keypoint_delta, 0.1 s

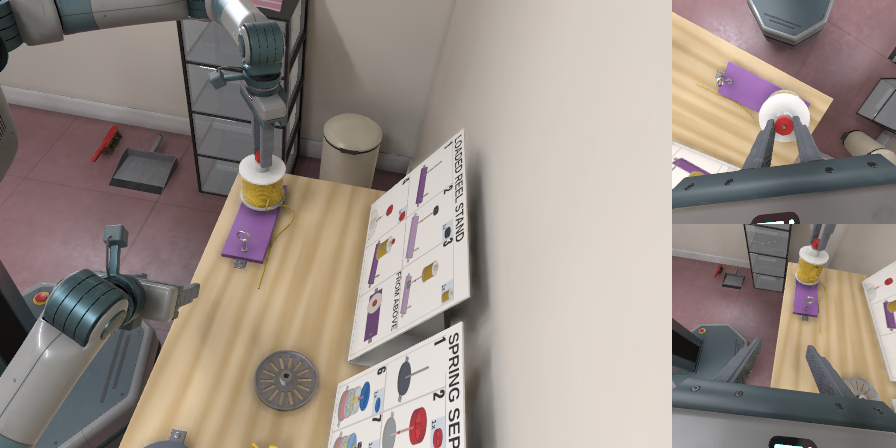R -211 726 507, 11 74 66, 99 0 -16, 81. L -86 724 860, 0 100 0, -45 0 89, 32. Base. Camera 1668, 7 73 68, 99 -10 0

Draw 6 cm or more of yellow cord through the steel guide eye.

R500500500 L500501499517499473483499528 B500500500
